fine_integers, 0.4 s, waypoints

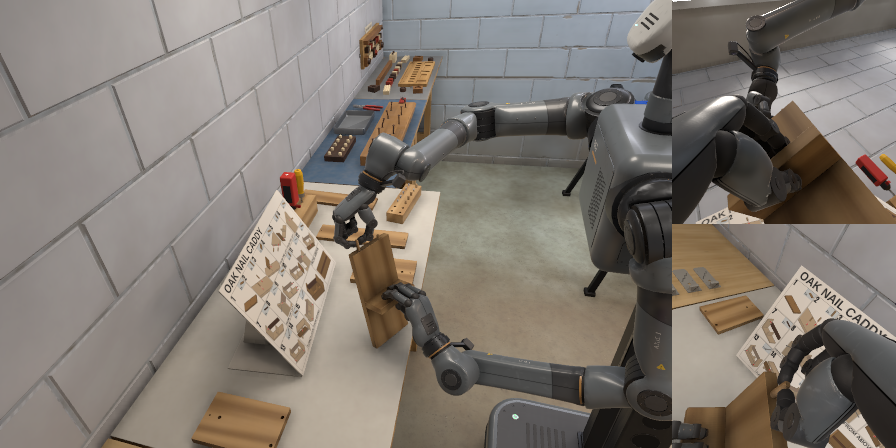R 601 129 270, -16 19 -97, 87 49 -5, 0, tips 18 36 106, 25 55 108, 6 45 63, -14 43 57. L 509 139 144, 83 -53 -18, -9 18 -98, 9, tips 17 -32 123, 25 -59 125, 6 -57 124, -13 -56 121. Base. Camera 339 898 892, 31 -77 -57, -95 -31 -8
60085,12862,26964,-14750,-25013,-1174,0,1761,3615,10643,2472,5523,10765,560,4468,6321,-1358,4312,5658,50937,13938,14381,-8717,17981,-14230,899,1740,-3241,12319,2453,-5856,12482,560,-5724,12435,-1333,-5559,12108,0,0,0

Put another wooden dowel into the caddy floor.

60085,12862,26764,-14748,-24951,-926,0,1766,3523,10631,2472,5629,10760,560,4470,6312,-1350,4321,5661,50995,13959,14191,-8734,17984,-14236,0,2594,-7933,9514,2154,-2814,10829,560,-4319,11728,-1333,-4761,11742,1,-1,-5
